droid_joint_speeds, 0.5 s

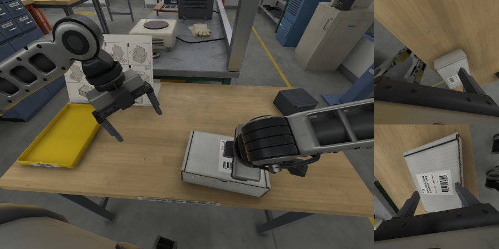R joints 95 24 -109 130 -121 81 17, 353 -53 929, 40 1 -92, -92 -7 -40, 85. L joints 49 62 -38 128 91 -99 112, 341 214 1003, 2 -26 -97, 80 -57 17, 110. Torso joints 432. Base. Head 16 49. Camera 115 21 1303, 64 18 -75, 27 -96 0

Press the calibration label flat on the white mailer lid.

[-0.05, -0.03, 0.18, -0.76, 0.94, -0.05, -0.90, 0.23, 0.00, 0.00, 0.00, 0.00, 0.00, 0.00, 0.00, 0.00, 0.000, 0.000, 0.000, 0.000, 0.00, 0.00]
